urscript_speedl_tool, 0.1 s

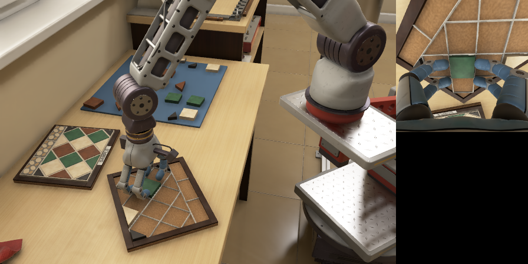R -127 650 675, 1 100 1, -41 1 -91, 42, tips 19 -29 131, 18 29 130, -18 29 130, -18 -28 130. Base. Camera 670, 0 59 81, 100 0 0

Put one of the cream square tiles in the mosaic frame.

speedl(in_tool([-0.012, -0.078, -0.096, 0.00, 0.00, -0.09]), a=5)
rq_move(159)
set_thumb([0.000, 0.000, 0.000])
set_index([0.000, 0.000, 0.000])
set_middle([0.000, 0.000, 0.000])
set_ring([0.000, 0.000, 0.000])
set_base([0.000, 0.000, 0.00])
